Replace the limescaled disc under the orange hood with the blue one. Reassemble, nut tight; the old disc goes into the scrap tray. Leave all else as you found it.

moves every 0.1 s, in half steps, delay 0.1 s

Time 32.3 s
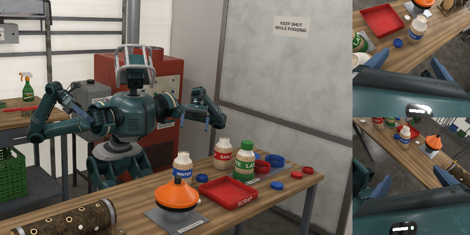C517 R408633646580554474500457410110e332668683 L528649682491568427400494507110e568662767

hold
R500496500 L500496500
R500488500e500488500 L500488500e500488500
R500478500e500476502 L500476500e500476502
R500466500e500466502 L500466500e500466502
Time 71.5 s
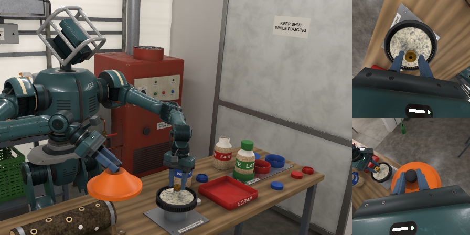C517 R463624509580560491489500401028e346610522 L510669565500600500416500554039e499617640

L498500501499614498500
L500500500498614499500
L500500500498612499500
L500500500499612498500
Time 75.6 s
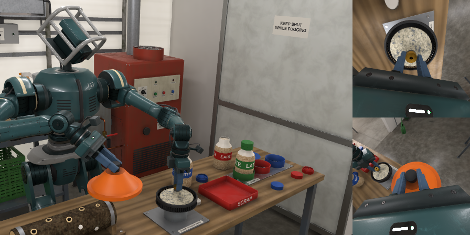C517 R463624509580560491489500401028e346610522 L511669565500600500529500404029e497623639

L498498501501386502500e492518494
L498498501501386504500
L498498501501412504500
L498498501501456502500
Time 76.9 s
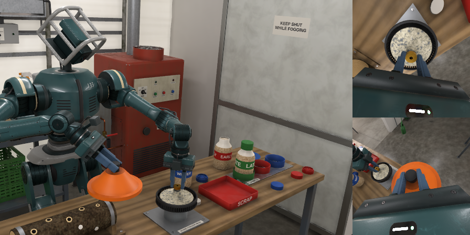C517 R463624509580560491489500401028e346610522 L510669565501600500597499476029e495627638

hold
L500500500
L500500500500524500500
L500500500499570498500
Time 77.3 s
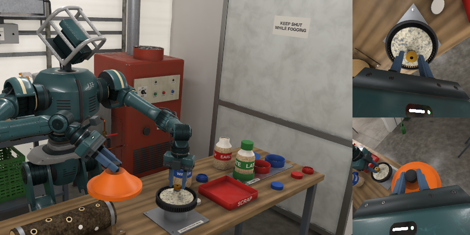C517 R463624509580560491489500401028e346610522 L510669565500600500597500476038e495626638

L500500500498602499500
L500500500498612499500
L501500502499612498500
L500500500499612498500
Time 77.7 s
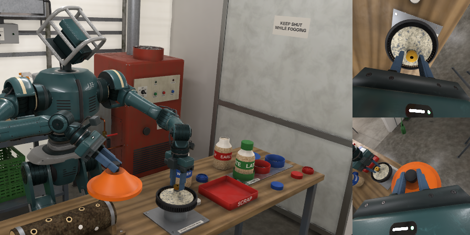C517 R463624509580560491489500401028e346610522 L510669565500600500571500430038e496624639

L500500500499612498500
L500500500499614498500
L498500501499614498500
L500500500499614498500
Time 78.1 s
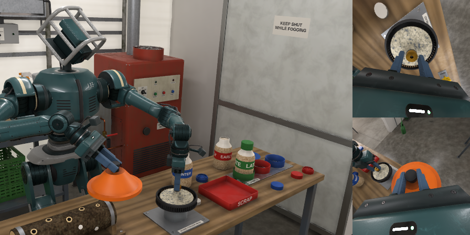C517 R463624509580560491489500401028e346610522 L510669565500600500485500401038e497622639

L500500500499614498500
L500500500498614499500
L500500500498614501500
L500500500499612498500
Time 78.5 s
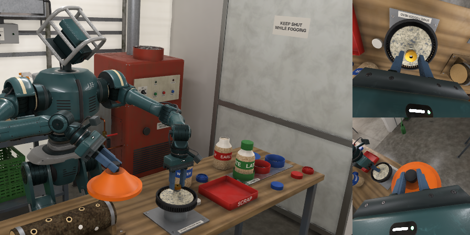C517 R463624509580560491489500401028e346610522 L510669565500600500416500445038e498619640

L498500499499614498500
L500500500499614498500
L500500500499614498500
L500500500498612499500
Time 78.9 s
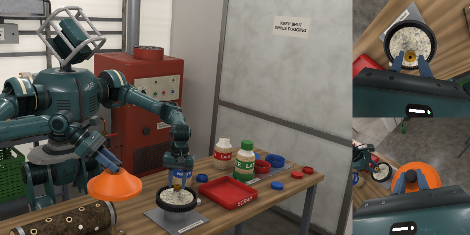C517 R463624509580560491489500401028e346610522 L510669565500600500403500526038e499617639

L500500500500612500500
L500500500500614500500
L500500500499614498500
L500500500498614499500
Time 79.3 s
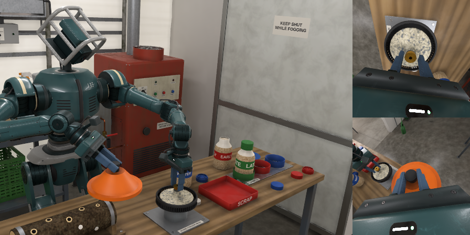C517 R463624509580560491489500401028e346610522 L510669565500600500454500589038e499616639

L500498500498614499500
L500500500499614498500
L500500500499614498500
L498500501499614498500
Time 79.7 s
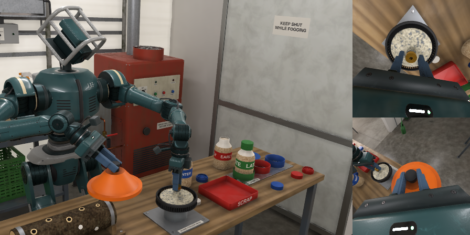C517 R463624509580560491489500401028e346610522 L510669565500600500535500594038e499614640

L500500500500588500500
L500500500500544500500
hold
hold
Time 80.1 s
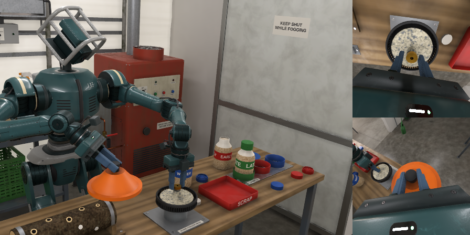C517 R463624509580560491489500401028e346610522 L510669565500600500583500556038e499613639

L500500500500498500462
hold
L500500500
hold
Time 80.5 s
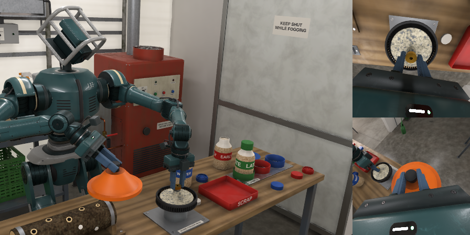C517 R463624509580560491489500401028e346610522 L511669565500600500582500557030e500613640

L498500499500476500500
L498500499501434502500e498510499
L498498499501404502500
L498498499501392502500
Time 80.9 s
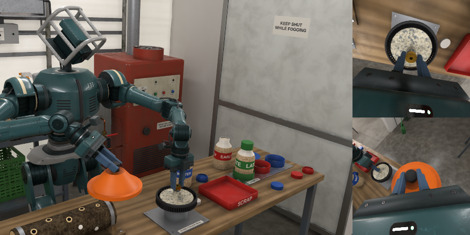C517 R463624509580560491489500401028e346610522 L510669565500600500568500573029e499614640

L498498499501392502500
L498498501501392502500
L498496501501392502500
L498496501501392502500
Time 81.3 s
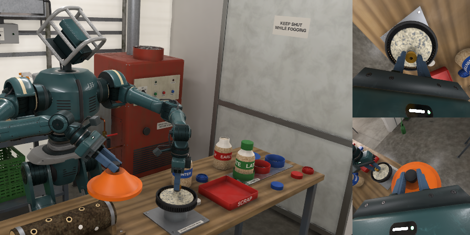C517 R463624509580560491489500401028e346610522 L510669565500600500496500600029e499615640

L499496502501392502500
L499496502501392504500
L499496502501390504500
L499494502501390504500
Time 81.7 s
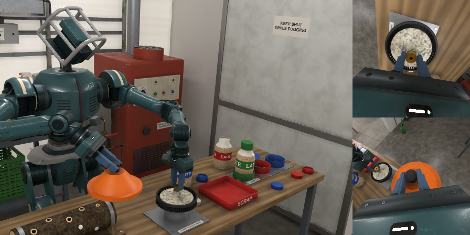C517 R463624508580560491489500401028e346610522 L510669565501600499426501567029e499616640

L497494503503390503500e495512497
L497494505503392503500
L497494505501392504500
L495494506501392504500
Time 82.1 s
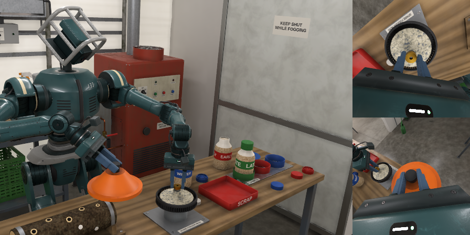C517 R463624508580560491489500401028e346610522 L511669565501600499400501493029e498619639

L495492504501390504500
L495492504501392504500
L495496504503392503500
L495498504503392503500
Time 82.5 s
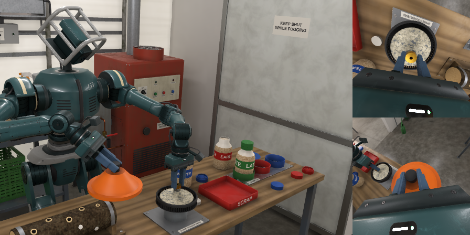C517 R463624509580560491489500401028e346610522 L511668565501600499436500423029e498620639

L495498504501392504500
L496498501501392504500
L496498501501416504500
L496500501501458502500
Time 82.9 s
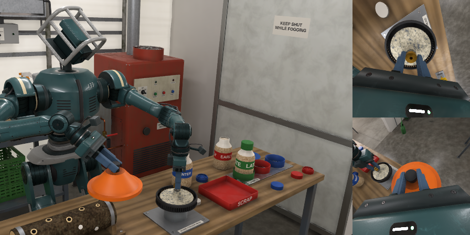C517 R463624509580560491489500401028e346610522 L511668565501600499510499401029e497621639

hold
hold
L496492501
L494482502
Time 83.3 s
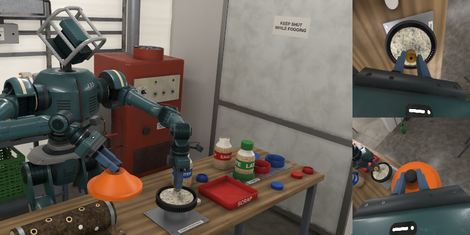C517 R463624509580560491489500401028e346610522 L511668565501600499529499404029e497622639

L492472507501506502500
L491470513502512499500
L487484527500520500500
L478504538500528500500
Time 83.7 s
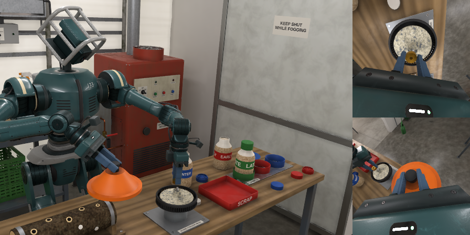C517 R463624509580560491489500401028e346610522 L509663566500600500525500403029e498620640

L474518547500534500500e514526546
L473524548500538500500
L473530548500538500500
L473534543500536500500
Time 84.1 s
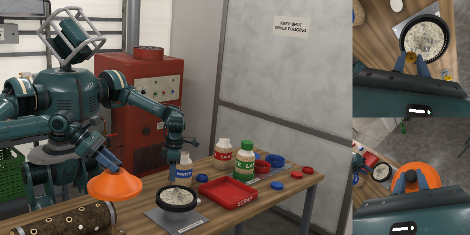C517 R463624509580560491489500401028e346610522 L504666575500600500501500400029e501625650

L473538543500538500500
L473540543502538499500
L475538543500538500500
L477538540500538500500
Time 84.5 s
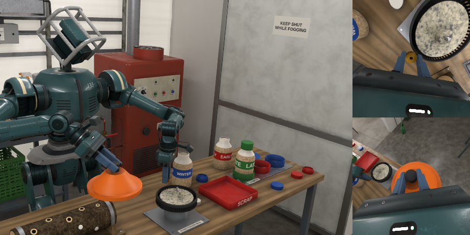C517 R463624509580560491489500401028e346610522 L498674585500600500473500404029e503629659

L475540541500538500500
L473540543500538500500
L475538543500536500500
L477538540500536500500
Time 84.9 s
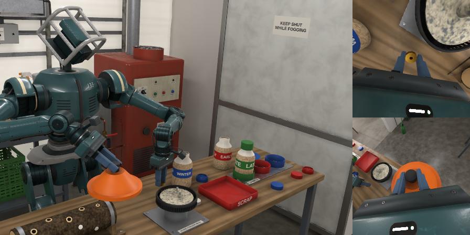C517 R463624509580560491489500401028e346610522 L493682594500600500447500415029e503631669

L477538536500534500500
L480538531500528500500
L488538522500518500500
L495536510500510500500
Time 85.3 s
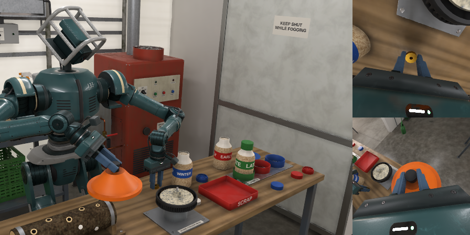C517 R463624509580560491489500401028e346610522 L488689601500600500430500429029e503633676

L499534502
L500532500
L500524500
L500514500500500500516
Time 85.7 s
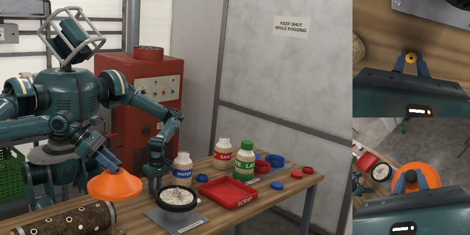C517 R463624509580560491489500401028e346610522 L487698603500600500425500434029e501636677

hold
hold
hold
hold
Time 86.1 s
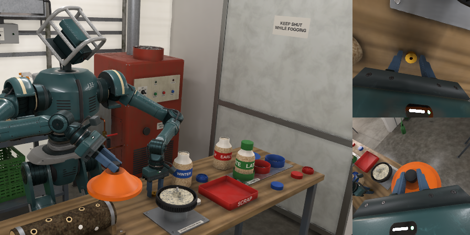C517 R463624509580560491489500401028e346610522 L487700603500600500425500434045e501636677

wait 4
L502502499
hold
hold
hold
L498488501
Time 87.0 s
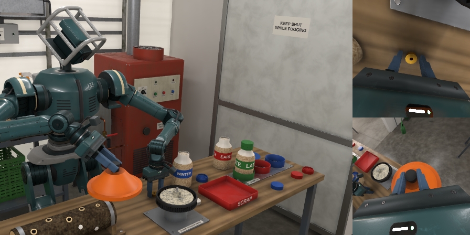C517 R463624509580560491489500401028e346610522 L488700603500600500425500434045e501636677

L500474500499500498510
L506454492495502497500
L511442482490504495500
L522440468483508491500
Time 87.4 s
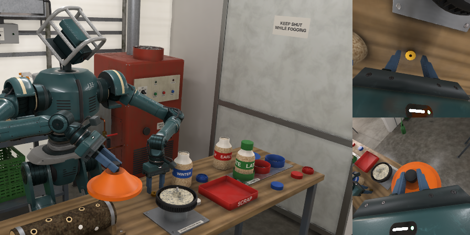C517 R463624509580560491489500401028e346610522 L488693602501600497424499435055e502635677

L529444456477514486500
L533446448472516483500
L534446446472516483500
L536446445470516484500
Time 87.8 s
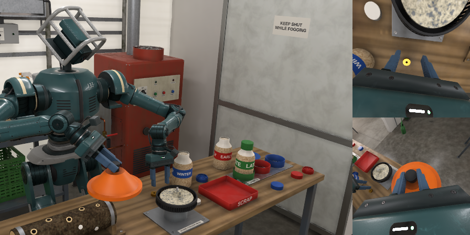C517 R463624509580560491489500401028e346610522 L494681592510597480418497443055e504631677

L538444445470516482500
L536444445470516482500
L534446446470516484500
L533454448470516484500
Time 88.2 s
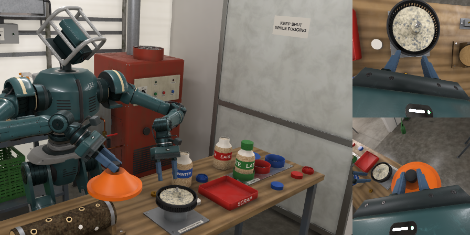C517 R463624509580560491489500401028e346610522 L502669580518589457411496454055e505628678

L528466454470514484500
L523484460470514484500e498502515
L519498467473514485500
L513504480482510489500
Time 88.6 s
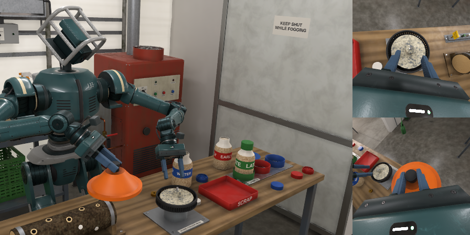C517 R463624509580560491489500401028e346610522 L508663571522575437406498465055e505628679

L507504488488506493500
hold
L501502498
hold
